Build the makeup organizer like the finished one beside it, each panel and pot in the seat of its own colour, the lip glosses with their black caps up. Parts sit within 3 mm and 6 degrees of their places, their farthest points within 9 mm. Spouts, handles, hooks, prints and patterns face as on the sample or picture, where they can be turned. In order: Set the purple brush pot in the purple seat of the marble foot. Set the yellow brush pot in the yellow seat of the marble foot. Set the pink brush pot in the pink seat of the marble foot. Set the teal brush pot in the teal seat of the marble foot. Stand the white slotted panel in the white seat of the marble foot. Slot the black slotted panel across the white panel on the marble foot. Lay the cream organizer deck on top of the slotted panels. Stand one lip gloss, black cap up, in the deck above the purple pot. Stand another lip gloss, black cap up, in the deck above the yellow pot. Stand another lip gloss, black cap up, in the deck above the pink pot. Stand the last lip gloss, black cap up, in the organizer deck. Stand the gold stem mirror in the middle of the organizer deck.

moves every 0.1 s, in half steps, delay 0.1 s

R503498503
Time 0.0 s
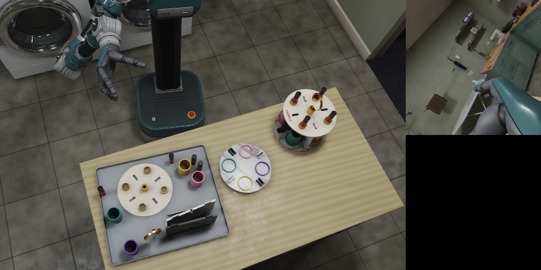C565 R462721395579488439439503421096t515488623i521606624m504606625r487607622l472604602e396794456

R503494503
R501480502e497482503
R501462502e497466503
R501450504e498454501
R503450505e498456500
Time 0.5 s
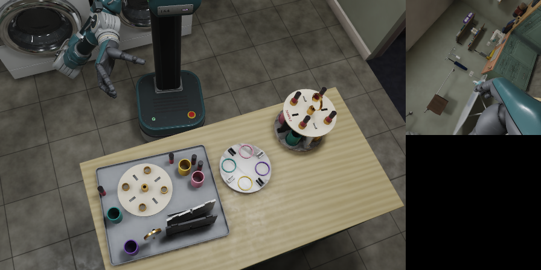C565 R462715395579488439439503421096t515488623i521606624m504606625r487607622l472604602e396788455

R503458503e497460505
R504474501e497472512
hold
hold
hold
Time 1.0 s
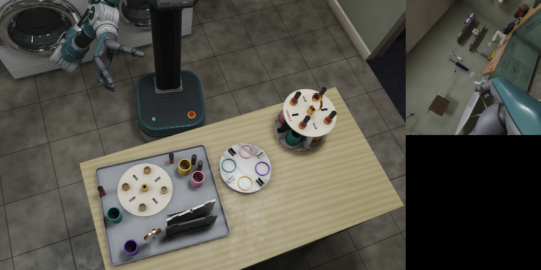C565 R462709395579489439439503421096t515488623i521606624m504606625r487607622l472604602e395782456

hold
hold
B500499502
B500494510
B501486523
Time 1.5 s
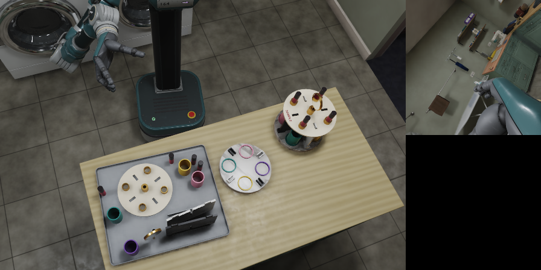C565 R463709394579489440440503420096t515488623i521606624m504606625r487607622l472604602e395782455

B502477537
B504470548
B505464558
B506459566
B506455573
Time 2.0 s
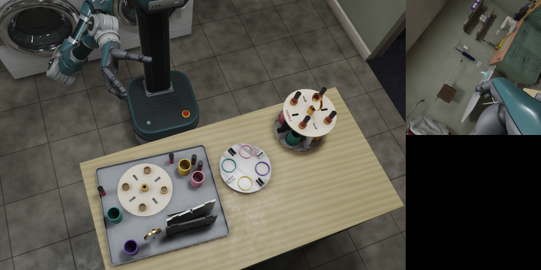C565 R472709388589488455455503411096t515488623i521606624m504606625r487607622l472604602e395782436

B506453577
R502498505 B507451580
B507451580
B507453578
B507456573
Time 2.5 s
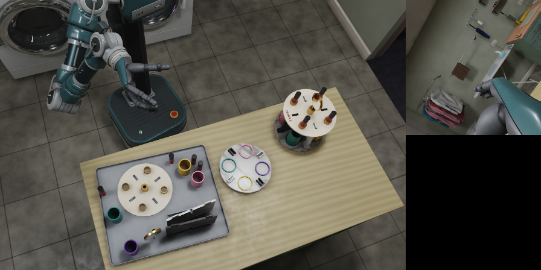C565 R489709381598488482482503402096t515488623i521606624m504606625r487607622l472604602e402782406

B506460566
B505464558
B503471548
B502477537
B501485524
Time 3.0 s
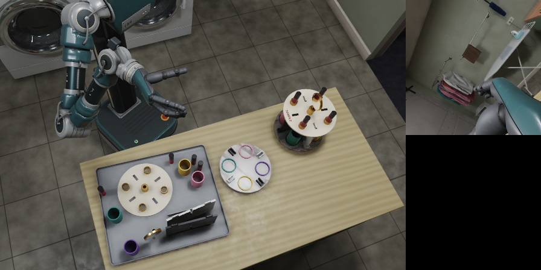C565 R502709380599488501502503400096t515488623i521606624m504606625r487607622l472604602e412782387

B500493512
hold
hold
hold
hold
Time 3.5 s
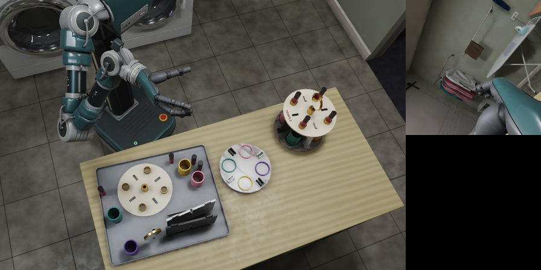C565 R503709381599488504504503400096t515488623i521606624m504606625r487607622l472604602e413782385

R498500501 E499500
E486501
E459502
E429504
E410506
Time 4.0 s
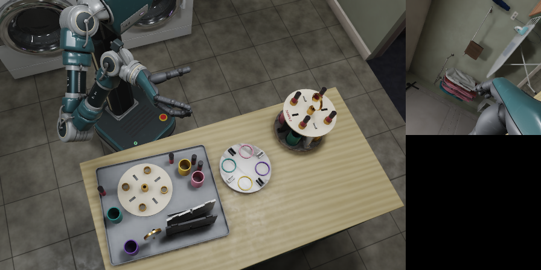C565 R503709381599488503504503400096t515488623i521606624m504606625r487607622l472604602e413782385

E412506
E437504
hold
hold
hold
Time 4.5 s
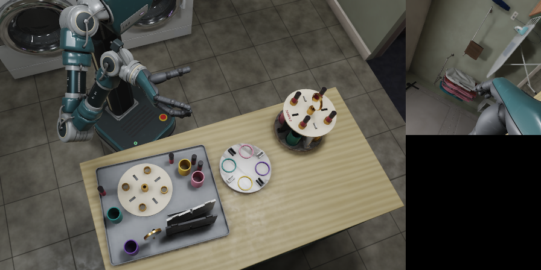C565 R503709381599488504504503400096t515488623i521606624m504606625r487607622l472604602e413782385

hold
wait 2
R496504498t500501501i500499501m500498500r500498500l500499501
R492514489500502504500t500507501i500493501m500493500r500493500l500495503
R485530474502504508500t500511501i500488501m500488500r500488500l500492504
R478544461502508513500t500515501i500486501m500488500r500488500l500492504
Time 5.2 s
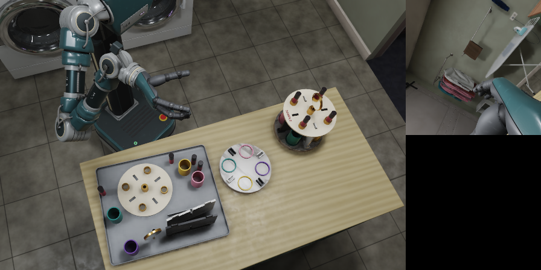C565 R502712377600491502502504400090t515494624i521598625m504600625r488600622l472600605e409783386

R470562450503510515500t500513500i500488500m500488500r500488500l501492504
R465572442502510517500t500508500i500495500m500493500r500494500e416512529
R465576438504510518500t500509500i500496500r500493500l501492502e418508530
R465576435503512520500t500504500i500499500m500498500r500498500l500498501e429504530
R465576438503512520500t500503500m500499500r500496500l499497500e441506529
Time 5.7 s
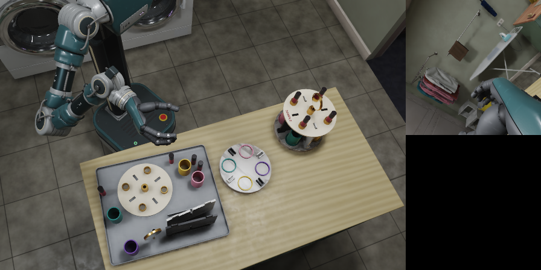C565 R493731361600507493493506400063t515510624i521587626m504588625r488587622l473587610e390786393

R465576438505512521500t501513499i500493500m500495500l499500499e446504528
R464576437506514519500t500499500i500499500m500498500l500501499e454502525
R465576435503514520500t500504500i500497500m500498500l500501499
R465576435503512520500t499493500i500501500m500499500l499503499
R466576436504512518500
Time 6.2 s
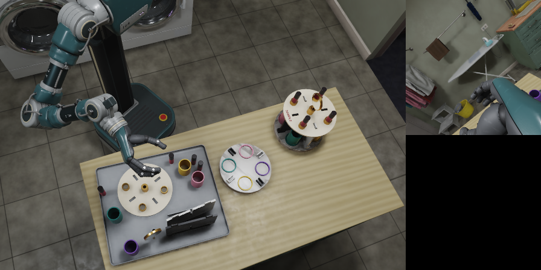C565 R483752343595525483481507402055t515514624i521584626m504585625r488585622l474583611e379787399

R465576438504512518500e477496513
R465576438505512521500e480492507
R465574435505512521500e485490503
R466576436503512520500e492494502
R466576436503512520500e496496498
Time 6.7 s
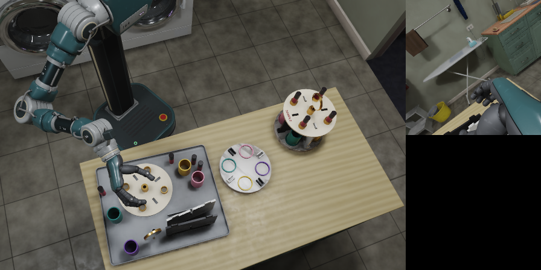C565 R474773326588541475470506405059t515510624i521584626m504584625r488585622l473583611e374785401

R466576436504514518500e500496496
R466576436504514518500e507498492
R465576435503512520500
R465574435503512520500
R466574436503512520500
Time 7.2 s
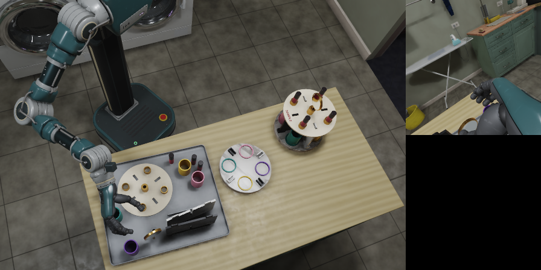C565 R464795308576556468459503409059t515510624i521584626m504584625r488585622l473583611e376785399

R472568444504512518500
R476556453503510515500
R481538467501508510500
R487522482501504507500
R494510494501502503500
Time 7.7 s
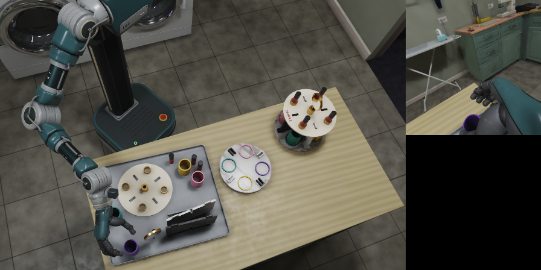C565 R458809296566566464452500412059t515510624i521584626m504584625r488585622l473583611e382786397

hold
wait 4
R500496504
R499496506
hold
hold
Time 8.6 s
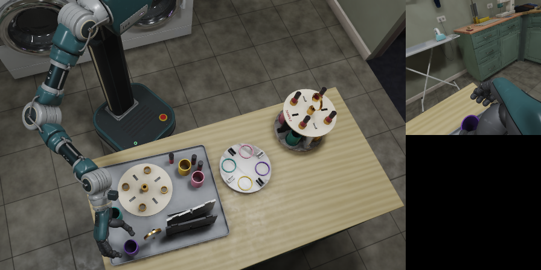C565 R458809296566566464452500412059t515510624i521584626m504584625r488585622l473583611e382786397

hold
R500504504e498496499
R498512508e496500503
R500524509e501508507
R502534508e509516509
R508540502e517518507
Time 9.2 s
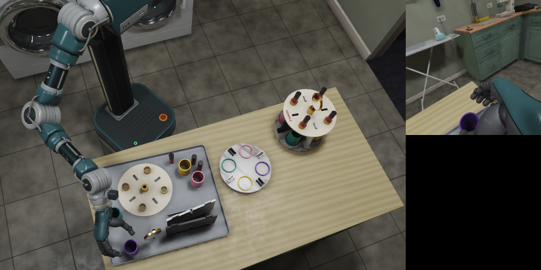C565 R457812297566566464452500412059t515510624i521584626m504584625r488585622l473583611e382788398

R513538498e521518503
R514532496e522514501
R513528498t500504500i500498500m500497500r500497500l499505498e522512501
R508520498t500506500i500496500m500495500r500495500l499503498e518508501
R506514501i500495500m500495500r500495500e512506500
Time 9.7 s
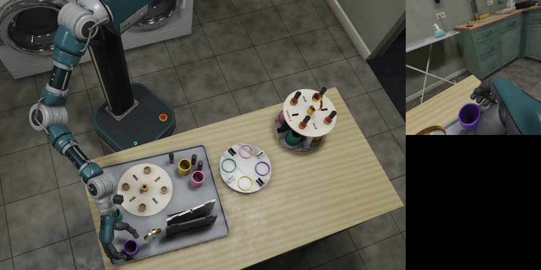C565 R460822296566566464452500412057t515511624i521583626m504583625r488584622l473584611e387792399

Rt500505500i500495500m500495500r500495500l499502499
Rt500504500i500495500m500495500r500495500l499503498
Rt500504500i500495500m500495500r500495500l499503498
Rt500503500i500494500m500495500r500495500l499508498
Rt500499500i500494500m500499500r500495500
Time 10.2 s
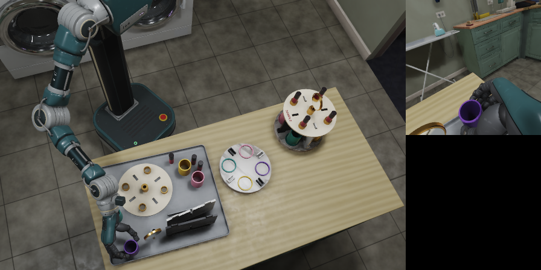C565 R461823296566566464452500412043t515517624i521575626m504576626r488576622l473583611e388792399

Rt500503500i500498500m500499500r500494500
Rt501512498i500495499m500497499
Rt502521496i500492498m500495498
Rt502522495i500489497m500494498l500499500
R499492502t501522495i499488497m500492498r500498500
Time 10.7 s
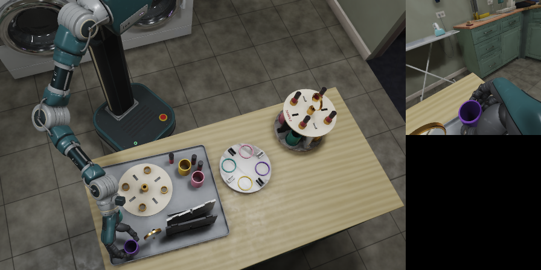C565 R461823296566566464452500412040t515519624i521574626m504575625r488570622l472590609e388792399

R499486502r500496499
R501472503l500498500
R500462504t501521496r500496499
R500448504
R502440505l500499500
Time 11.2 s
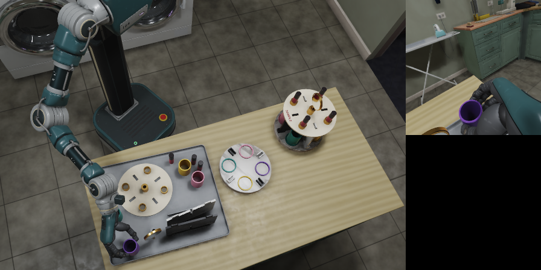C565 R461817296566566464452500412040t515519624i520574625m504575625r487568622l472587609e386790398

R507428508e490472481
R513420514500498500500e491468479
R524412522500496500500i500488498l500499500e498470478
R537412529500494500500e510476478
R552420538500494500500e521484477
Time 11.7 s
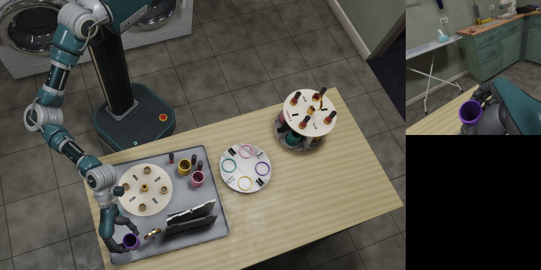C565 R465797298567566465453500412040t515519624i521574625m504574625r487568622l472586609e385783393

R566432545500492500500t500521495l500499500
R579448552500492500500
R585458557500490500500
R588468559500490500500
R588472559500490500500l500499500e558508490
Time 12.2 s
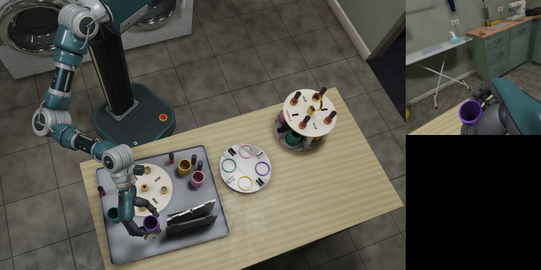C565 R484783311569566470460500409040t515519624i521573625m504574625r487568622l472584609e398784389

R590480560500488500500e559506491
R590486560500488500500e562508495
R592494561500490500500e567514502
R592498561498490499500e568512505
R592504561498490499500e566512509
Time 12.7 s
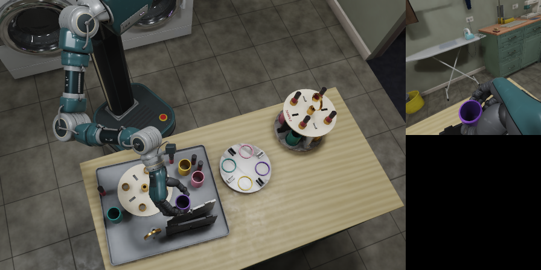C565 R508780326571566476468500405040t515519624i521573625m504574625r487568622l472584609e415786388

R590512560500490500500
R588520559500490500500
R588528559500490500500
R587534558500490500500
R588534557500490500500e559508521
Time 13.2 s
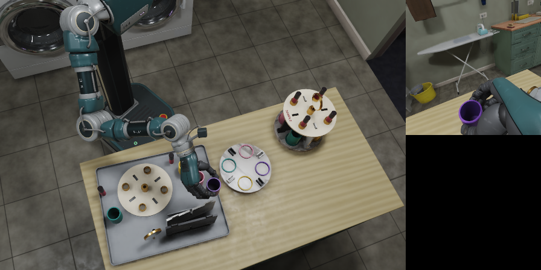C565 R532785341573566483477500403040t515519624i521573625m504574625r487568622l472584609e432790393

R588536557500490500500e557504522
R588536557498490499500e559504525
R587536558500490500500t499521495m501493499l500499500
R587534558499490502500
R587534558500490500500
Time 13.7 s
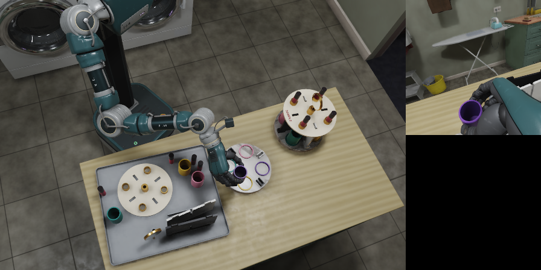C565 R554795356574566490486500401040t515519624i521573625m504575626r487568622l472583609e447792400

R585536558500490500500
R577540551500492500500e556492531
R567542543498494499500e548490529
R548542533498494499500
R529540522
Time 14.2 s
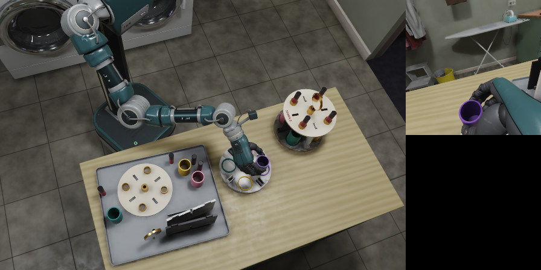C565 R575806369575566495493500400040t514519624i521573625m504575626r487568622l472583609e460790409

R512530511
R504520505
hold
hold
R498498504
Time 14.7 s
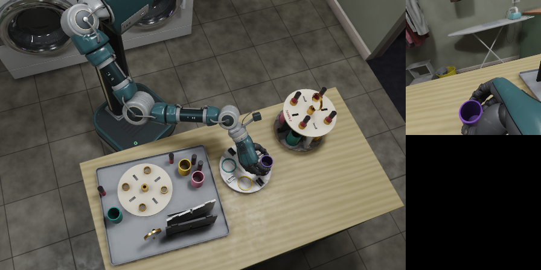C565 R577811370575566496494500400040t514519624i521573625m504575626r487568622l472583609e461791411

hold
Rt501521495l500499500
R499500502
R501502503501500503500
R503506504
R502508505501500503500
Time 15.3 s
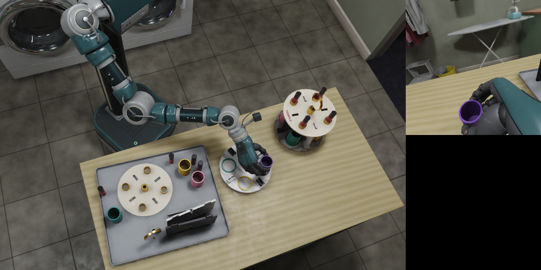C565 R578812371574567496494500400040t514519624i521573626m504575626r487568622l472582609e462791411

R502510505501500503500
R502508505501500503500
R503508504501500503500
R503510504501500503500
R503510504501500503500t502521495r501497499l500499500
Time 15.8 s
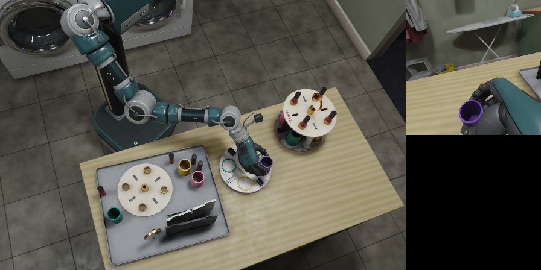C565 R578815371572569497494501400040t514519624i521573626m504575626r487568622l472582609e463791412

R500508504
R500508504
R498510504
R501510503
R499510502
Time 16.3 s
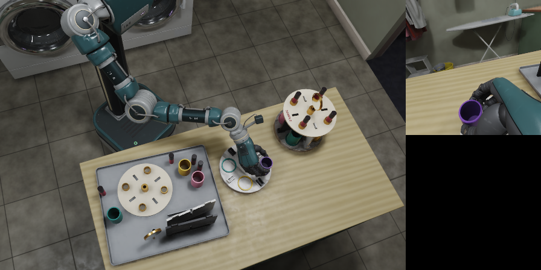C565 R578818371572570497494501400040t515519624i521574626m504575626r488568622l472581609e463791413

R501508503
hold
R500502504
R498502504502500501500
hold
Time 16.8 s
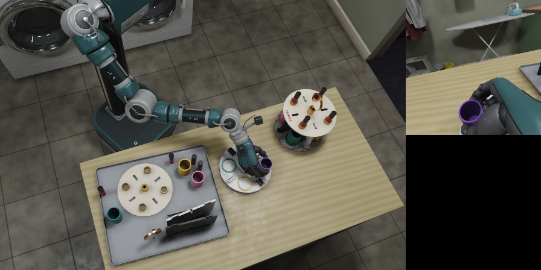C565 R578819371572570497494502400040t515519624i521574626m504575626r488568622l472581609e463791413

R501500503
R501500503t501516497i499491498m500494498r500498500l500499500
R499498502t500505499i500497499m500498499r500499500
R498496504t500499500i500501500m500501500r500501500l500501500
Rt500499500i500501500m500501500r500501500l500502500
Rt500499500i500502500m500502500r500502500l500503500
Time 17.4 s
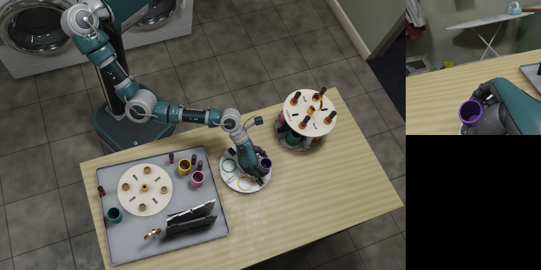C565 R578819371571570497494502400043t515517624i521575625m504576626r488569622l472581609e463791413

Rt500498500i500502500m500503500r500503500l500504500
Rt500495500i500506500m500506500r500508500l500506500
Rt500492500i500508500m500507500r500512500l501505500
Rt500494500r500512500l501502500
hold
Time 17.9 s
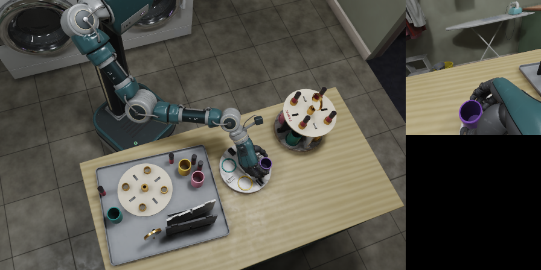C565 R578819371572570497494502400056t515511624i521582626m504583626r488579622l472588609e463791413

Rl500499500
R498494504l500499500
R495488504
R489478503
R483468502e486498483
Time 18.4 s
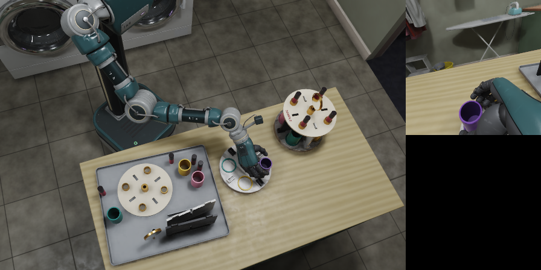C565 R578817372572570497494502400060t515509624i521584625m504584626r488584622l473587609e463792412

R471462503
R457464504
R436472504500502500500
R419480502498504499500
R404490500498504499500e419530481
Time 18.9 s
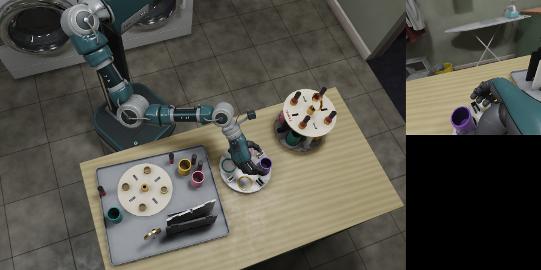C565 R566809372572570496493502400060t515509624i521584625m504584626r488584622l473586609e451796408

R398496499498504499500e409526480
R394496499499504497500e405524482
R393498501501504498500e404520489
R393500501500506500500e403514490
R395498500498506499500
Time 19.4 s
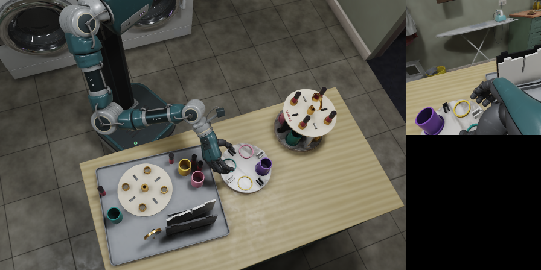C565 R539808371572569493489501401060t515509624i521584625m504584626r488584622l473587609e426802404

R394502499498504499500
R394504499498504499500
R395510500498504499500e393490501
R403516502498504499500e396484503
R418522501500504500500e409482508
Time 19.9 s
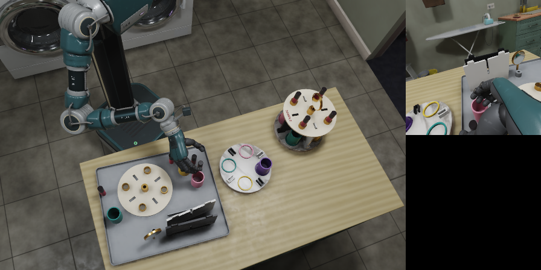C565 R512809370573568489485500401060t515509624i521584625m504584626r488584622l473587609e399801404

R436526500500504500500e428484511
R461522501
R478514502
R492506502
hold
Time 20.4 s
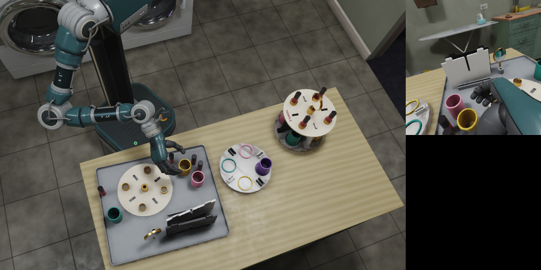C565 R499814370573568487483500401060t515509624i521584625m504584626r488584622l473587609e388798406

hold
hold
R504504502
R508510502
R512518502
R513524500
